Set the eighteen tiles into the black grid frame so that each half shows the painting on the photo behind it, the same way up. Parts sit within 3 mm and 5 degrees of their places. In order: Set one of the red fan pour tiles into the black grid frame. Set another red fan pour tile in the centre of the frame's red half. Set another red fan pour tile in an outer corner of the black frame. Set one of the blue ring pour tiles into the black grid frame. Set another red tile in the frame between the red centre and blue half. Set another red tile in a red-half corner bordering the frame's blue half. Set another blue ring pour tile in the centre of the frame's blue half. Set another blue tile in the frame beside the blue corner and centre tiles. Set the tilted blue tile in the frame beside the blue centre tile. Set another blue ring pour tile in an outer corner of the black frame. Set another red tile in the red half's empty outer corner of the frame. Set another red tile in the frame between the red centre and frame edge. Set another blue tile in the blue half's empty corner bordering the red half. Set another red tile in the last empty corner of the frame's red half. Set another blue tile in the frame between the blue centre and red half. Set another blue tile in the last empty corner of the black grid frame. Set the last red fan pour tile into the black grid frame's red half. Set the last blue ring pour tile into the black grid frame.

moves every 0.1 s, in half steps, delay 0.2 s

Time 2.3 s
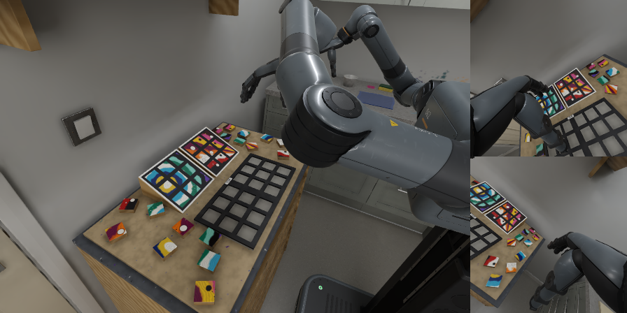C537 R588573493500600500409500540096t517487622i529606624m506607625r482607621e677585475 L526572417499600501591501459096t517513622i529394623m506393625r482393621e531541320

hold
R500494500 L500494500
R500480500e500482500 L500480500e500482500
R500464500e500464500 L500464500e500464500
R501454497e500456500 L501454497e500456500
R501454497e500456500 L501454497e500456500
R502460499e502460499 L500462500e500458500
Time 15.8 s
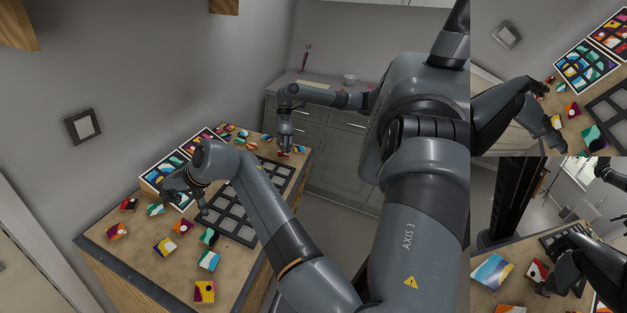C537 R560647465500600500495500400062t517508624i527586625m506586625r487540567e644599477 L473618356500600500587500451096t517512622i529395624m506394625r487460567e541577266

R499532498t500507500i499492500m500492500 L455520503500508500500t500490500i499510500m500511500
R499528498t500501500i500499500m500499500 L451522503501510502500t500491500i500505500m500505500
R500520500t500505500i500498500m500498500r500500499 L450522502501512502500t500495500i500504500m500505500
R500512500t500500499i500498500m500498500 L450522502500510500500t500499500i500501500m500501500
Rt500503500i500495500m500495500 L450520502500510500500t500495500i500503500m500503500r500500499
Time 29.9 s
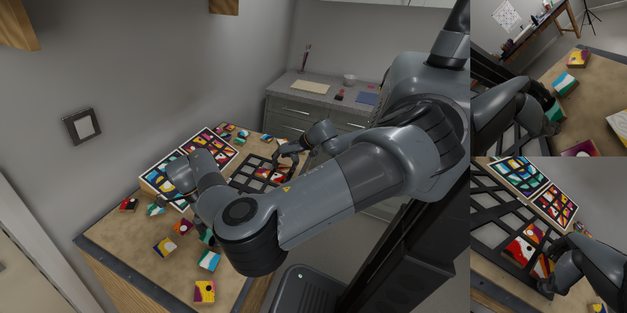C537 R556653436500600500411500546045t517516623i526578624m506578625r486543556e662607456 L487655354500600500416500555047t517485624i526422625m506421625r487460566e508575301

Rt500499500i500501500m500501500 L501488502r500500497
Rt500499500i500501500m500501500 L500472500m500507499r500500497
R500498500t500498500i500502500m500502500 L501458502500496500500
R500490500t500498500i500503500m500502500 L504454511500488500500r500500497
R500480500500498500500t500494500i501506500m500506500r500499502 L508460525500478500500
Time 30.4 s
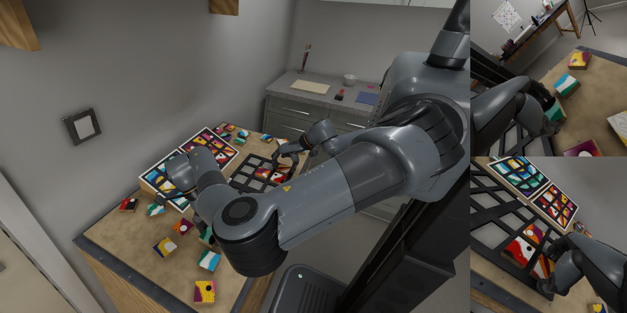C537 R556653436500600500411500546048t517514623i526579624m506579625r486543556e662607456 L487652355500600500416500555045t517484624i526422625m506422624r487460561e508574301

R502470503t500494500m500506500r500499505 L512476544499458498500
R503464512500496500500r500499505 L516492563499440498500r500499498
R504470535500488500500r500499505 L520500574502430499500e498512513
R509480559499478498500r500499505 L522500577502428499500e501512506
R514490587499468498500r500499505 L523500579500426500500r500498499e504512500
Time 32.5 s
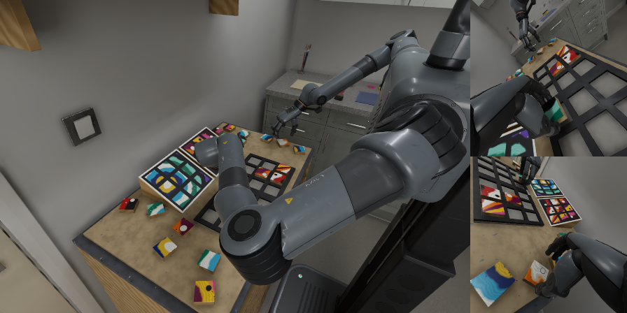C537 R564646489500600500402500478062t516507624i527585624m506586625r487541566e659545488 L502646405500600499452499412045t517484624i526422625m506422624r486457556e511581301

R503508501 L501506497
R504518502 L502512499
R502526503 L502518499
R501530502500498500500t500503500i500496500m500497499 L502520499t502486498
R501530502t500509500i499494500m500491499 L502518499
R500526500t500511500m500493500 L502516499
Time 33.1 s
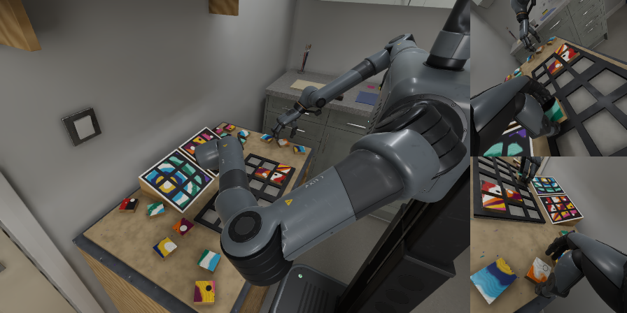C537 R564650489500600500402500478062t516507624i527585624m506586625r487541566e659549488 L502649404499600499452499412045t517484624i526422625m506422624r486457556e511582301

R502518499t500505500i499495500 L500512500
R502512499t500503500i500495500m500496500 L500508500
Rt501501500i500499501m500498500 L500506500
R500504500t501507499i500498500m500496499r500500498
Rt501513498i500496499m500494498r500500497
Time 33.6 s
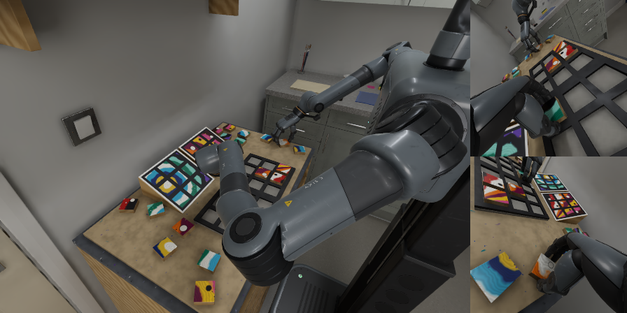C537 R565655489500600500403500478047t516515624i526578624m506578625r487541566e660555488 L502653404500600500452499412045t517484624i526422625m506422624r486457556e512583302

Ri500495499
Rt501513498i500493499m500492498r500500497
Rm500492499r500500497
Lt501490498i500506499m500505499
R500496500r500500497 Lt500497500i500502500m500502500
R500488500 Lt500501500i500499500m500499500
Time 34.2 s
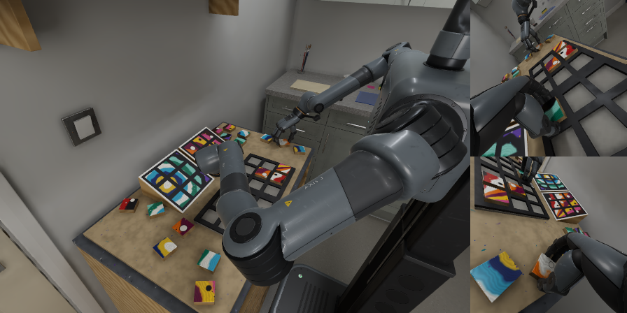C537 R565656490500600501403500478045t517516623i526578624m506578624r487541562e660555488 L502653404499600499452499412045t517484624i526422625m506422624r486457556e512584302

R500470500 Lt500501500i500498500
R498456497500498500500r500501497 L499500498t500501500i500498500m500498500
R493454488500490500500 L499492498t500502500i500497500m500497500
R488460475500478500500 L499482498t500506500i501494500m500494500r500501502
R478476455499460498500 L498468497500496500500t500507500i501494500m500494500r500501505
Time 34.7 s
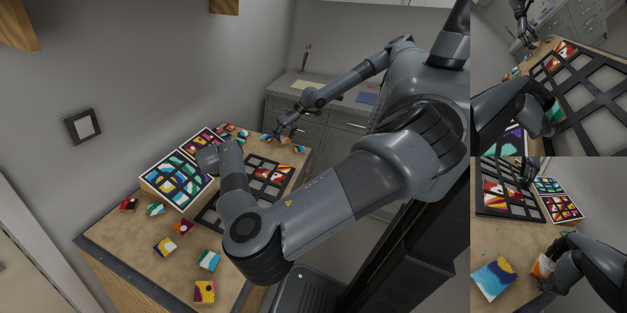C537 R564649489500600501403500476045t517516623i526578624m506578625r487541558e659549489 L502653404500600499452499412050t517486624i527420625m506420625r486457556e512583302

R468492438499442498500r500501499 L495462491500492500500t500505500m500496500r500503507
R462498427498432501500e469572514 L482468469500478500500r500502507
R461498423500428500500e454576513 L462480443500462500500r500501505
R460498421500428500500e439580511 L441492419502444499500r500500503
R459498419499428498500e428576508 L424498406502432499500r500500502
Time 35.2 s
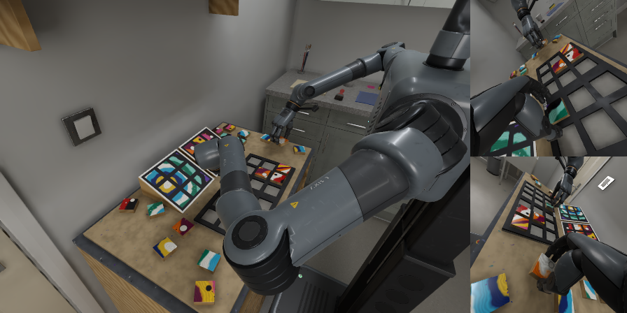C537 R558644477500600500420500440045t517516623i526578624m506578625r486542556e654555491 L501645401499600499460499409062t517492624i527414625m506414625r487460563e512579297

R460498421502428499500 L408500408500428500500
R460500424502428499500 L399500420500426500500
R461502426499428498500 L389500438500424500500
R460500424499428498500 L381500456500424500500
R459500422500428500500 L375502476500426500500
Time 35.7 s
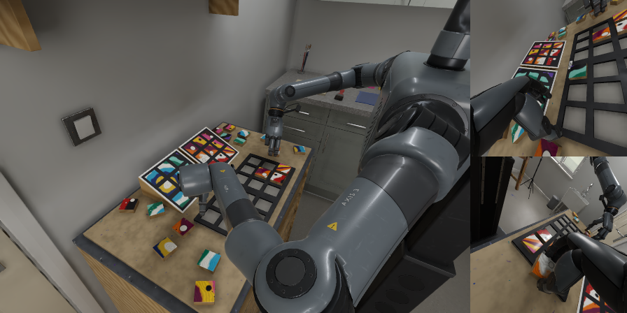C537 R547644455500600501477500403045t517516623i526578624m506578625r486543556e634575492 L479644379500600500520500402062t517493624i527414625m506414625r487460566e521571279

R459500422500430500500 L372502492500426500500
R460500424500430500500 L373502510498424501500
R462500423500430500500 L377502524498424501500e463552598
R462504423500430500500 L381504538498424501500e457540620
R462508427502432499500 L386504546498428501500
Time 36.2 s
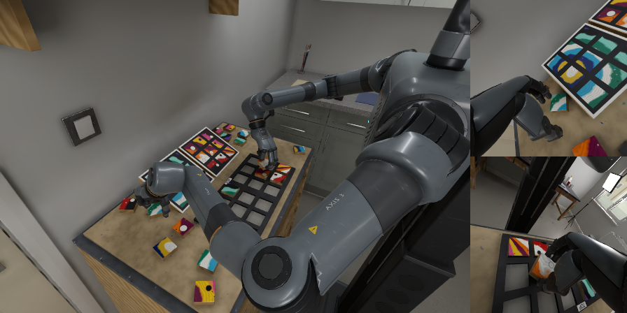C537 R534644432500600500550500413045t517516623i526578624m506578625r486543556e603585485 L442644374501600500583499445062t517493624i527414625m506414625r487460566e519582288

R468512438502442499500 L406504546498440501500
R476512451500456500500 L433502540498454501500
R488510472498476501500 L465500528499472503500
R496504489499490503500 L490498515499488503500
R502502496 L501498506
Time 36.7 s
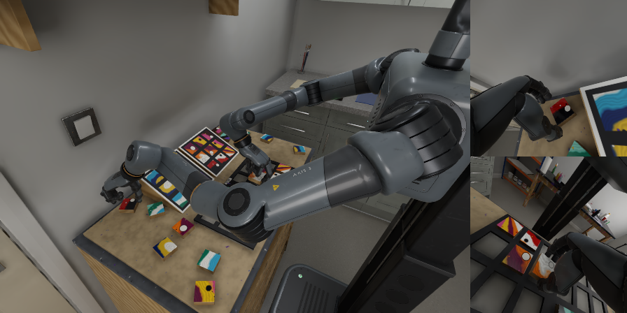C537 R526647416501600500586499449045t517516623i526578624m506578625r486543556e578585468 L417645383501600500600499494062t517493624i527414625m506414625r487460566e509587322

hold
hold
L498502501
hold
hold
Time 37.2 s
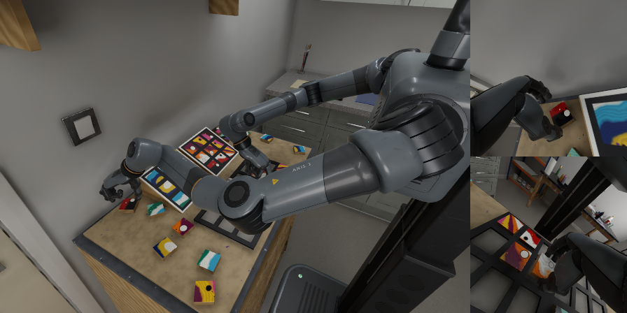C537 R526648414500600500588500452045t517516623i526578624m506578625r486543556e577585466 L415645385500600500600500500062t517493624i527414625m506414625r487460566e509587326

hold
hold
R499506498500498500500 L499508503
R499512498 L499516505
R501514497500498500500 L500524507
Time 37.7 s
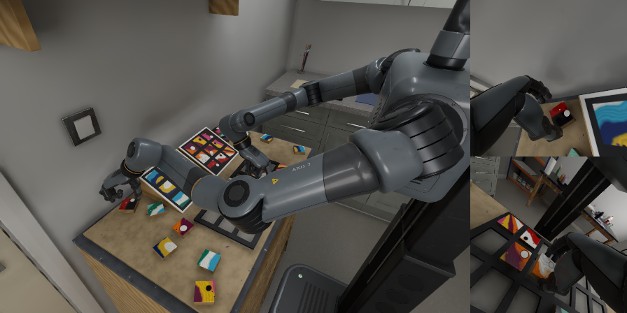C537 R526648414500600500588500452045t517516623i526578624m506578625r486543556e577585466 L415645385500600500600500500062t517493624i527414625m506414625r487460566e509587326

R502516499 L500528504t500497500i500503500m500503500
R500516500 L501528502t500492500i499508500m500508500
R500514500 L502526499t500499500i500501500m500501500
R500512500 L502520499t500494500i500503500m500503500r500500499
R500508500 L500512500t500498500i500503500m500504500r500500501
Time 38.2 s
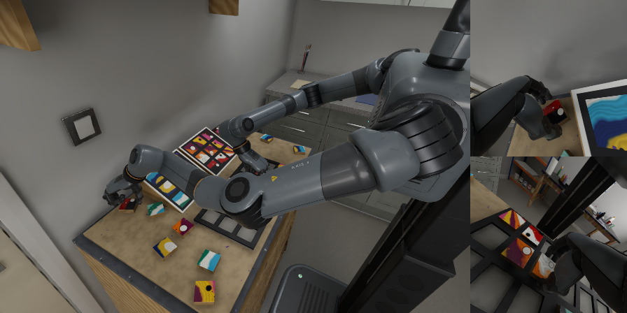C537 R526652414500600500589500454045t517516623i526578624m506578625r486543556e577587465 L415652387500600500600500500053t517488624i527418625m506419625r487460566e510589330

L500506500t500496500
R502500499 Lt500496500i500505500m500505500r500500501
R502500499 Lt500499500i500501500m500501500
Lt500494499i500502500m500503499r500500498
Lt500488498i500504499m500505498r500500497
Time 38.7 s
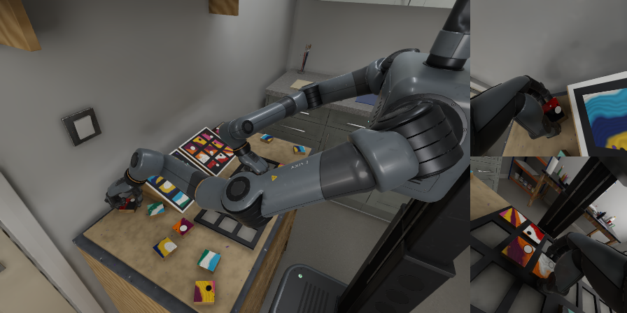C537 R526654414500600500589500454045t517516623i526578624m506578625r486543556e577587464 L415654386500600500600500500048t517486624i526422625m506422625r487460567e510589331

Lt501487498i500506499m500506498
Rt500510499i500496500m500494499 Lt501486498i499507499m500507498r500500497
R500500500t500503500i500499500m500498500 L500496500m500508499r500500497
Rt500499500i500501500m500501500 L500488500r500500497
Rt500499500i500501500m500501500 L501472502r500500497
R500498500t500498500i500502500m500502500 L504460500
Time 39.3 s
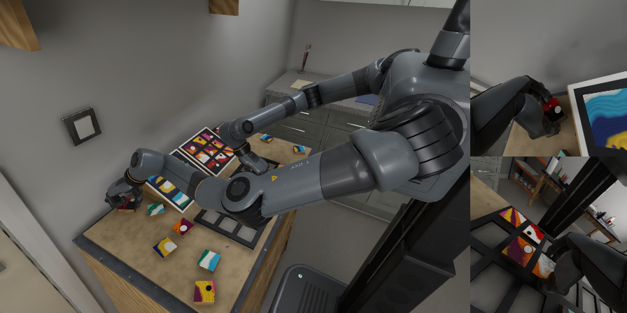C537 R526654414500600500589500454046t516516623i526578625m506578625r486543556e577587464 L415654386500600500600500500045t517484623i526422624m506422624r487460563e510589331

R500490500t500498500i500503500m500503500 L517458490500502500500r500500497
R500478500t500494500i501506500m500506500r500499502 L537464480500504500500e504500432
R501466502m500506500r500499505 L567476465500508500500
R504460507r500497506 L597490452500510500500r500499498
R509468527r500498506e506474529 L616498448499512498500
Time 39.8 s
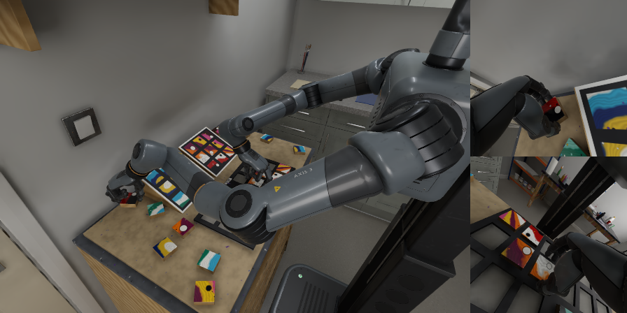C537 R525650414500600500589500454056t516511623i527583625m506583625r487542557e577587465 L421644384499600500600501497045t517484623i526422624m506423625r487460558e510589321

R513478550502502499500t501499500i500501500r500499505e511460542 L624500450499514498500
R517490571500504500500r500500504e526466548 L628500457499514498500r500498499e556490395
R520498586499506498500e539480547 L632500464499514498500e556484406
R521500595499506498500r500500502 L634502472499514498500e555482419
R523500593500504500500 L635502481499512498500e553482432
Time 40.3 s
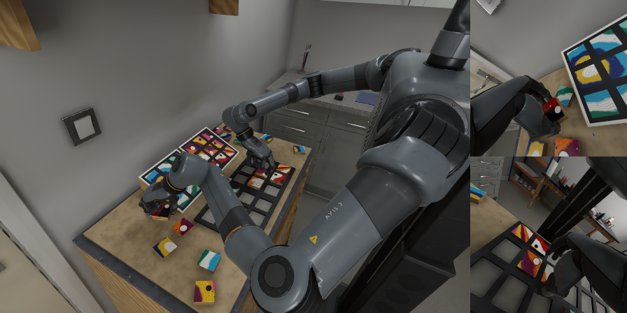C537 R528644426499600500588501452061t517508623i527586625m506586625r487540565e580579474 L453644370499600500599501485045t517484623i526422624m506423625r487458556e523590291

R523500593500504500500 L637502491499512498500
R521500594500504500500 L636504503499514498500
R521500594500504500500 L636504518499514498500
R521500594502506499500 L633504533499514498500
R521500594502506499500 L627504550500514500500e521540516
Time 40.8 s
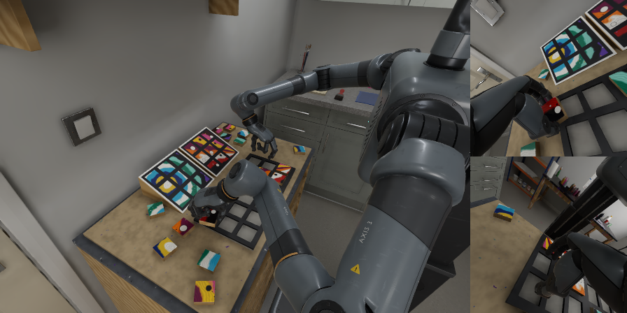C537 R535644452500600499585500448062t517508623i527586625m506586625r487540567e592576484 L490644367499600499596501473045t517484623i526422624m506423625r486457556e537587274

R522500592500504500500 L621504563501514502500e514556536
R523500593500504500500 L613502577502514503500e513570557
R521500594502506499500 L606502589502514503500e514578575
R520502593 L597502598503514505500e513576592
R520504588500504500500 L585506601504514507500e510566599
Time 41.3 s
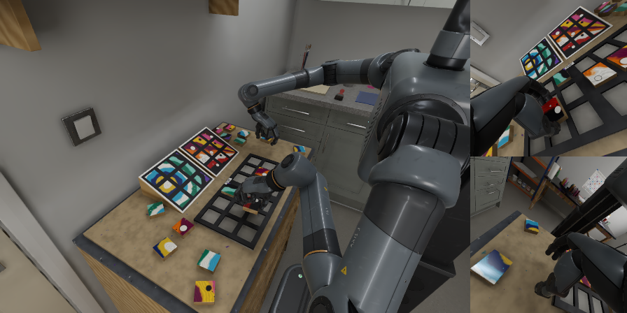C537 R541644478500600500583500444062t517508623i527586625m506586625r487540567e601572489 L523644383496600501592504461045t517484623i526422624m506423625r486457556e543600280

R517504576500504500500 L564506590504512507500e508548588
R512504556 L546506570503508505500e507532570
R507504531503502501500 L526504540
R502502511 L511504514502502499500
hold
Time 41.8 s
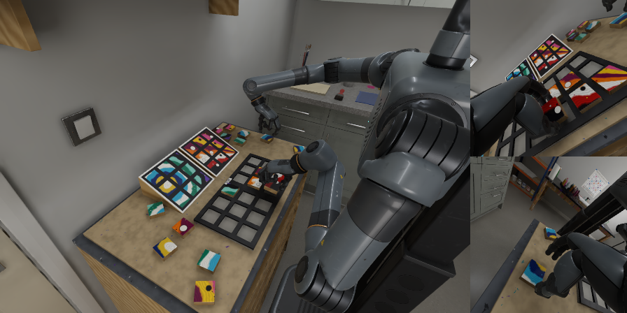C537 R545645498500600499581500441062t517508623i527586625m506586625r487540567e603570491 L541646406490599504588510453045t517484623i526422624m506423625r486457556e546616304

R499500498500500500500 L499500498
R500500500
hold
hold
hold
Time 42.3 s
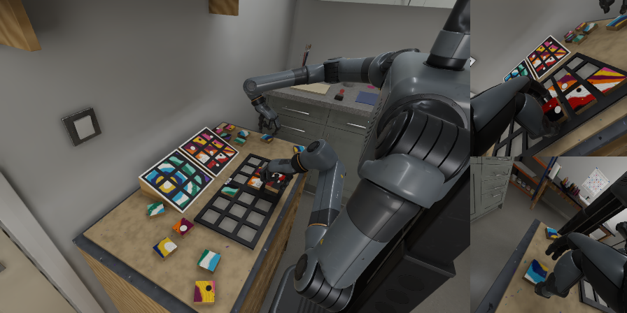C537 R545646498500600500581500441062t517508623i527586625m506586625r487540567e603570491 L541646407491599505587510452045t517484623i526422624m506423625r486457556e546617306

hold
R500508500 L497504499
R501518502 L494510501
R501526502 L494514501
R500530500t500503500i500497500m500497500 L497514502
R502530499t500506500i499491500m500492500 L500514500
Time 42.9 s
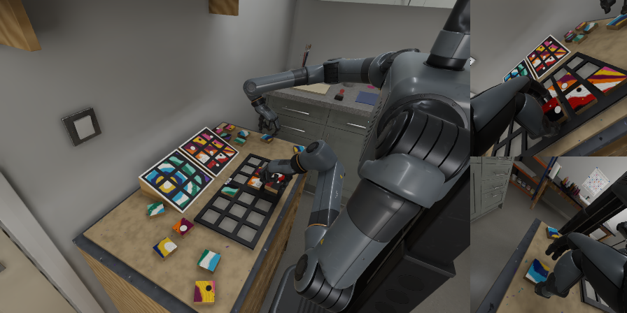C537 R545648499500600500581500441062t517508623i527586625m506586625r487540567e603571490 L541647407491599505587510452045t517484623i526422624m506423625r486457556e546616306

R502526499i499494500m500490500 L500512500
R500520500t500505500i500495500m500495500 L499510498
R500512500t500504500i500496500m500496500 L499508498
R500506500t500499500m500500499 L502504499
Rt500504500i500498500m500497499r500500499 L502502499
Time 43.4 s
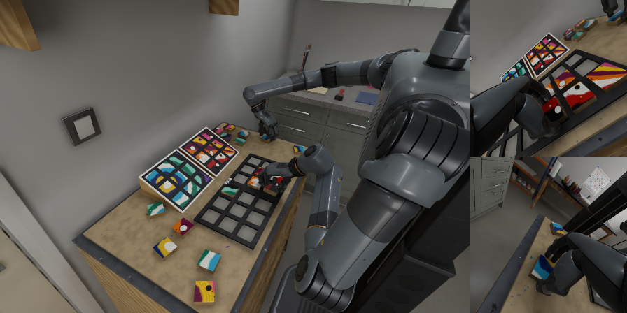C537 R545655499500600500581500441049t517513623i526579625m506577625r487540567e601574489 L540650407491599505587510452045t517484623i526422624m506423625r486457556e547616305

Rt500509499i500497500m500495499r500500497
Rt501514499i500496500m500493499
Rr500500497
Rt501514498i500493499m500492498r500500497
Rr500500497 Lt501490499i500505500m500506499
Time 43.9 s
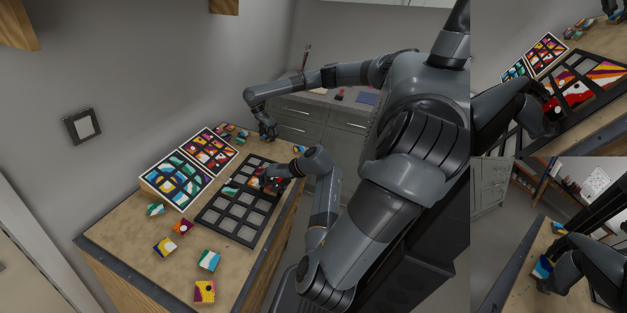C537 R545656499500600500581500441046t517514623i526577625m506577624r487540565e601575488 L540651407491599505587510452045t517484623i526422624m506423625r486457556e547616305

R500496500r500500497 Lt500497500i500502500m500502500
R500488500r500500497 Lt500501500i500499500m500499500
R500470500 Lt500501500i500499500m500499500
R500456496r500501498e510474513 L502500499t500502500i500498500m500498500
R496452481500506500500 L502494499t500503500i500498500m500498500
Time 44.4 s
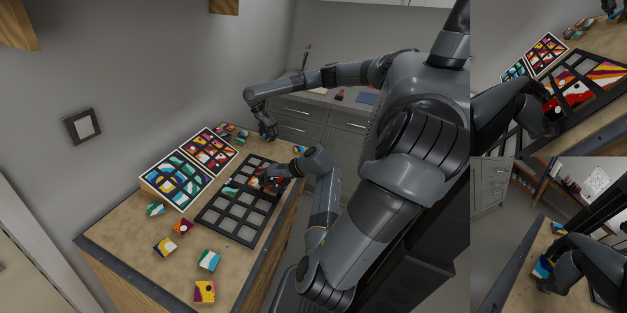C537 R545654499500600500581500441045t517515623i526577625m506576624r487540560e601574489 L540651407491599505587510452047t517485623i526422625m506422625r486457556e547616305

R488460460500514500500 L500486500t500504500i500497500m500497500
R477476430500524500500m500492499r500501499 L496476500499500498500m500497500r500501502
R469492404500534500500 L487470498498498497500r500501505
R463500387499540498500 L462474490495492491500t500503500i500497500m500497500r500503506e485494502
R462502381497542499500r500501499 L431484481495486487500r500502507e481488495
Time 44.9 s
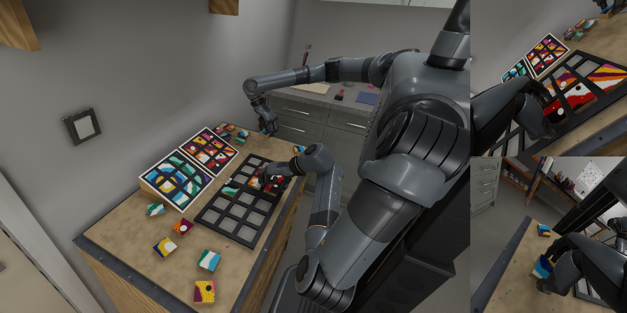C537 R544645493500600501576501435045t517515623i526577625m506576624r487541558e604570491 L540649407491600504587510452053t517488623i527419625m506419625r486457556e547617306

R461502379498542501500 L402492472496478489500r500501505e478486487
R461500379498544501500 L382498465497474495500r500500504
R462500376498544501500e489516490 L374498463499472498500
R463500378498544501500e486518488 L373498461500470500500
R463500378499542503500e482520485 L373498461500470500500r500500501
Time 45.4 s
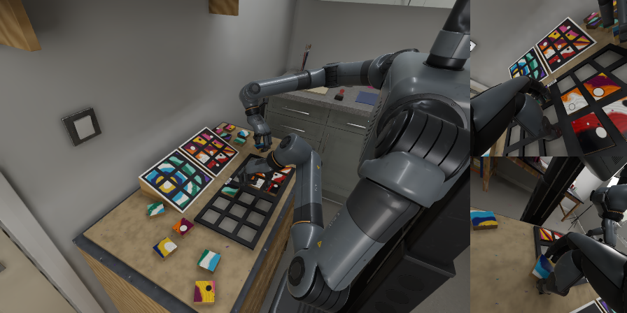C537 R532644458500600501543500410045t517515623i526576625m506576625r486543557e602575489 L520644401500600500594500466060t517492623i527416625m506415625r487460565e542614304

R463502378499542503500e480522482 L374500463501472502500
R460502377499544503500e475524478 L374498463501472502500
R460502377498544501500e470526473 L374500463498472501500
R461502379498544501500 L374498463498472501500
R461502379501544502500 L374498463501470502500
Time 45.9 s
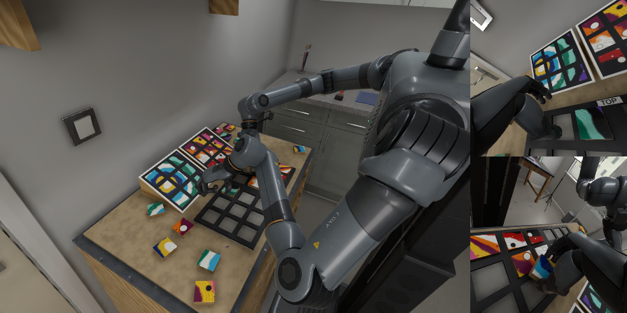C537 R522644425500600501504501400045t517515623i526576625m506576625r486543557e597580484 L485644392500600500600500492060t517492623i527415625m506415625r487460567e535609303

R461506379499542503500 L375500462501470502500
R463510382499542503500 L382500465501474502500
R467512401499536503500 L401500470499478503500
R476514424499526503500 L424500477499482503500e469478525
R486512457499516503500 L456500489
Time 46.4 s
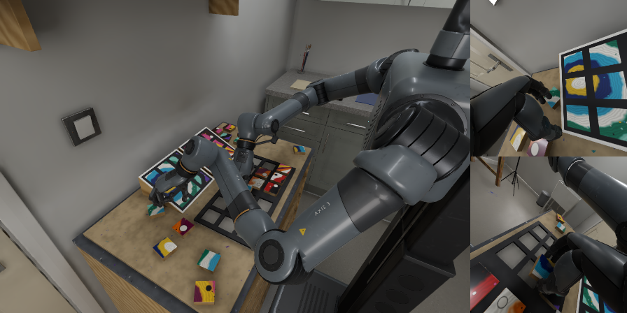C537 R513645396501600500468500405045t517515623i526576625m506576625r486543557e586588473 L454644383501600500599499517060t517492623i527415625m506415625r487460567e526605311

R494508482 L484500496499496503500
R500504496501502502500
L501500502500500500500
L501500502
hold
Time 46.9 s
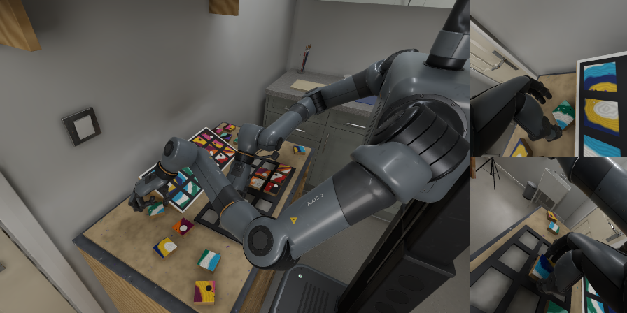C537 R508648382501600500452500412045t517515623i526576625m506576625r486543557e582593465 L440644379499600500596501528060t517492623i527415625m506415625r487460567e521602315

hold
hold
R501500502
hold
hold
R499504498500498500500 L501508502
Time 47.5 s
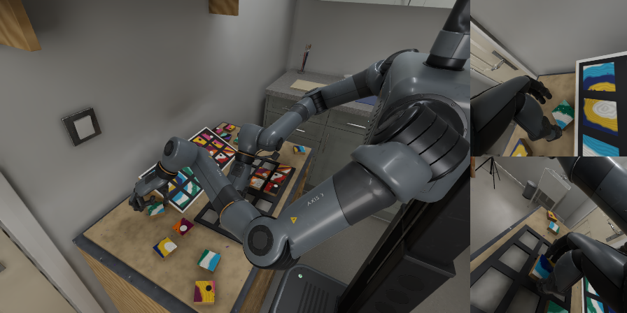C537 R508648382500600500452500412045t517515623i526576625m506576625r486543557e582593465 L440644379500600500596500528060t517492623i527415625m506415625r487460567e521602315

R498510497500496500500 L501516502500498500500
R499514498 L499524503
R500516500 L499528503
R500516500 L502528503
R500514500 L503526501t500497500i500503500m500503500
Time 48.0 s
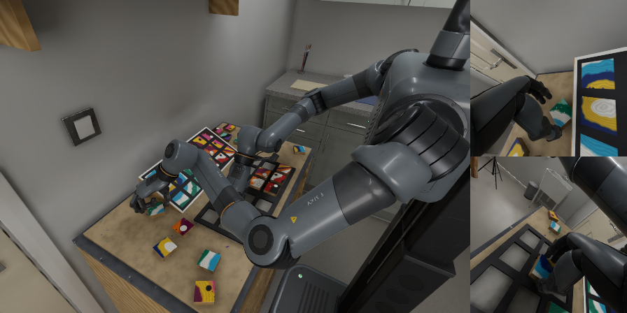C537 R508650382500600500454500411045t517515623i526576625m506576625r486543557e582593465 L440648379500600500596500529060t517492623i527415625m506415625r487460567e522603316

R502510499 L500520500t500494500i500505500m500505500
R500508500 L499512498m500505500
L498506501t500495500i500505500m500506500
R498506501 Lt500496500i500505500m500505499
Lt500496500i500501500
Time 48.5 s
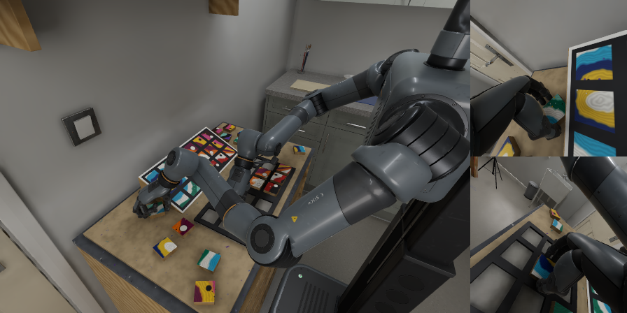C537 R508653381500600500454500411045t517514623i526576625m506576625r486543557e582594464 L440653379500600500596500529052t517487623i527419625m506419625r487460567e523604317

Li500501500r500500499
Lt501491499i500504499m500503499r500500497
Lt501487498i500507499m500505498
R498502501 Lm500505499r500500497
R498492501 Lt501487498i499508499m500507499r500500497
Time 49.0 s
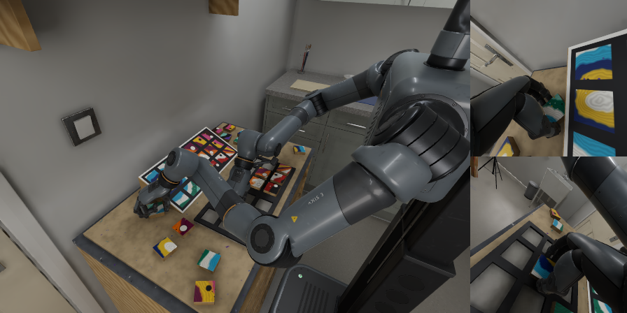C537 R508653381500600500454500411045t517514623i526576625m506576625r486543557e582594464 L440654380500600500596500529047t516486624i526421625m506423624r487460566e523604317

R498484501499500498500 Lr500500497
R497482499497500490500 L500500500r500500497
R497486499494500485500 Lr500500497
R497492499495500487500
R500498500498500492500 Lr500499497
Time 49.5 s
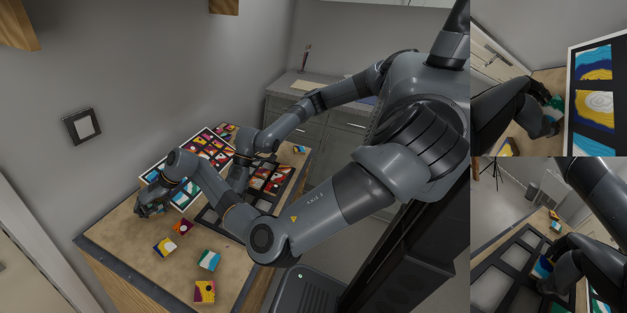C537 R508650381505600498454501411045t517514623i526576625m506576625r486543557e581593464 L440654380500600500596500529046t516485623i526422624m506423625r487460561e523604317

hold
hold
hold
Lr500499499
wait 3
R498500501
R498504501
R500508500500498500500
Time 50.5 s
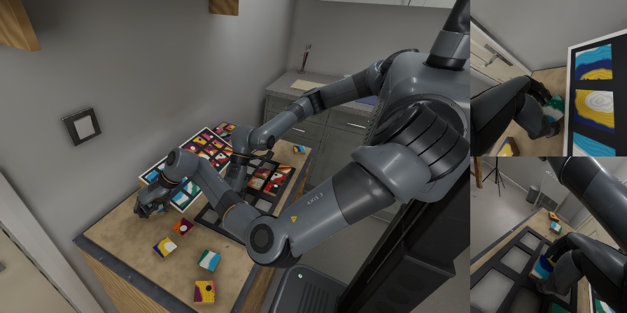C537 R508650381509599497454501411045t517514623i526576625m506576625r486543557e580592463 L440654380500600500596500529046t516485623i526422624m506423625r487458556e523604317

R500512500
R500514500
R502512499
R500508500
R501508502
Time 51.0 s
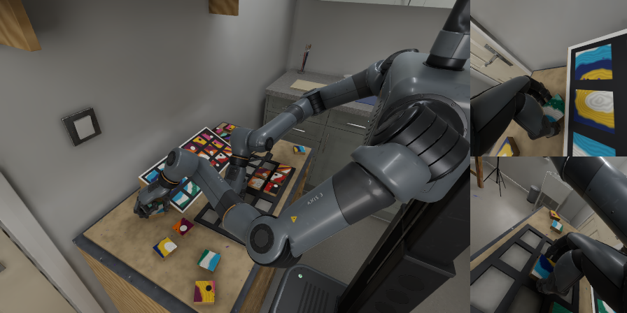C537 R507652382510599497455501411045t517514623i526576625m506576625r486543557e580593462 L440654380500600500596500529046t516485623i526422624m506423625r487458556e523604317

hold
hold
hold
R500500500
hold
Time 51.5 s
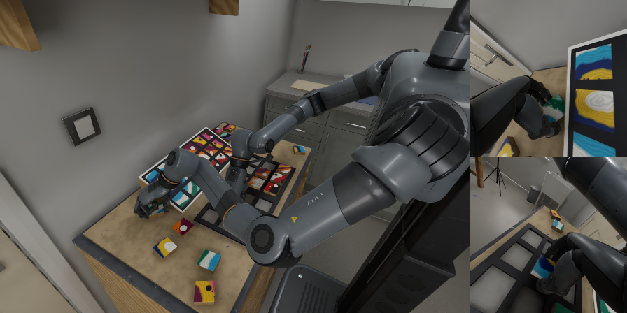C537 R508653381509600496455501411045t517514623i526576625m506576625r486543557e580593462 L440654380500600500596500529046t516485623i526422624m506423625r487458556e523604317

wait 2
R500500500
hold
L500500500
hold
Rt500510499i500496499m500495498
